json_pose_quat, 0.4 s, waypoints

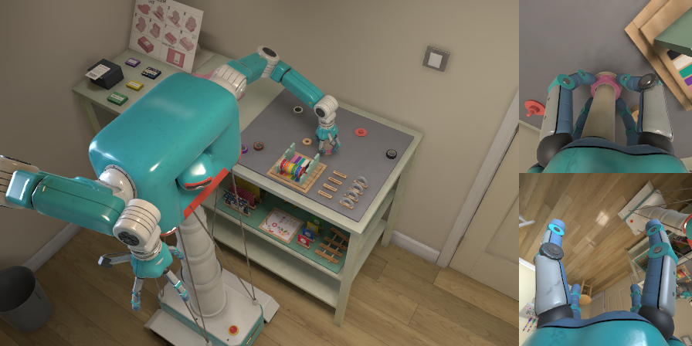R 317 -385 509, 0 0 -100, 0 100 0, 126, tips 0 -73 123, 72 0 123, 0 72 123, -72 0 123. L 249 580 44, 8 6 -99, -2 -100 -6, 43, tips 0 28 123, 28 0 122, 0 -28 123, -28 0 123. Base. Camera 808 -674 1443, -38 53 -75, 83 55 -3
{"right": {"position": [0.317, -0.385, 0.509], "rotation": [0.000, 0.000, -1.000, 0.000], "gripper": 0.126, "thumb": [0.000, -0.073, 0.123], "index": [0.072, 0.000, 0.123], "middle": [0.000, 0.072, 0.123], "ring": [-0.072, 0.000, 0.123]}, "left": {"position": [0.249, 0.580, 0.044], "rotation": [0.032, -0.999, 0.010, -0.039], "gripper": 0.043, "thumb": [0.000, 0.028, 0.123], "index": [0.028, 0.000, 0.122], "middle": [0.000, -0.028, 0.123], "ring": [-0.028, 0.000, 0.123]}, "base": [0.000, 0.000, 0.000]}

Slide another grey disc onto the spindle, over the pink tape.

{"right": {"position": [0.316, -0.385, 0.509]}, "left": {"position": [0.253, 0.577, 0.124], "rotation": [0.033, -0.998, 0.023, -0.044], "gripper": 0.048, "thumb": [0.000, 0.031, 0.123], "index": [0.031, 0.000, 0.122], "middle": [0.000, -0.031, 0.123], "ring": [-0.031, 0.000, 0.123]}}
